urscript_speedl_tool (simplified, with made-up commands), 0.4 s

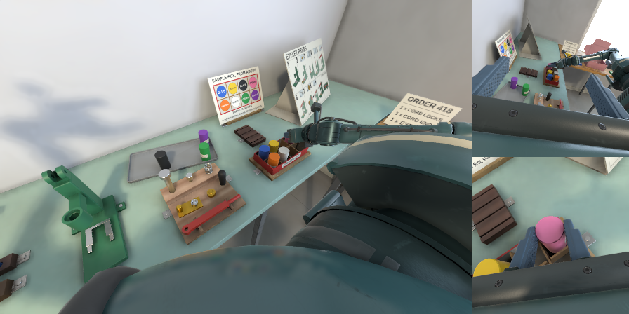R 225 394 525, -15 61 78, 98 -1 20, 37. L -399 37 210, 82 7 57, 58 -7 -82, 110. Base. Head -36 45. Camera 468, 0 70 71, 100 0 0

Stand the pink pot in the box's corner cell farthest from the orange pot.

right: speedl(in_tool([-0.012, 0.000, 0.009, 0.00, 0.00, 0.00]), a=5)
right: rq_move(174)
left: speedl(in_tool([0.000, 0.000, 0.000, 0.00, 0.00, 0.00]), a=5)
left: rq_move(0)
set_base([0.000, 0.000, 0.000])
set_head([0.00, 0.00])
